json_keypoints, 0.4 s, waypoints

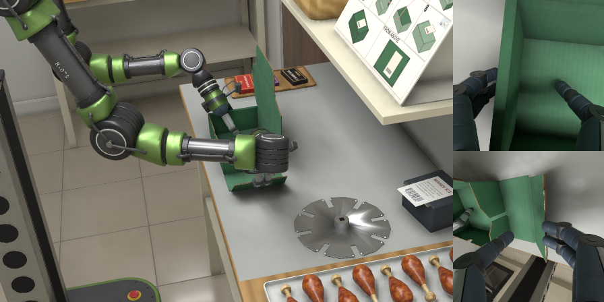R 543 -217 81, 0 51 -86, -1 -86 -51, 38, tips 0 -29 146, 12 26 145, -12 27 145. L 546 96 22, 44 5 -90, 3 -100 -5, 75, tips 0 47 145, 12 -46 147, -12 -45 146. Base. Camera 289 -1528 996, 11 84 -54, 98 -18 -7
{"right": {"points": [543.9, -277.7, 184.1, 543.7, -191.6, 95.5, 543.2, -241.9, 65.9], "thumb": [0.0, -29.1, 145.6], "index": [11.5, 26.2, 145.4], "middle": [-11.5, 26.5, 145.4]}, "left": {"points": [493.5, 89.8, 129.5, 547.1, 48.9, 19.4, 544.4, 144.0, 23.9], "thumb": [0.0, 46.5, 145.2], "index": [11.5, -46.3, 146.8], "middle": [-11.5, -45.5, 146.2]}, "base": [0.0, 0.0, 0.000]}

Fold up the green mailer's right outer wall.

{"right": {"points": [544.1, -282.8, 182.1, 543.9, -201.0, 90.3, 543.4, -248.1, 64.1], "thumb": [0.0, -29.3, 145.6], "index": [11.5, 23.0, 146.2], "middle": [-11.5, 21.3, 146.3]}, "left": {"points": [493.9, 86.3, 118.8, 546.4, 42.2, 6.5, 543.2, 150.2, 14.8], "thumb": [0.0, 58.9, 144.7], "index": [11.5, -46.2, 146.9], "middle": [-11.5, -45.9, 146.2]}}
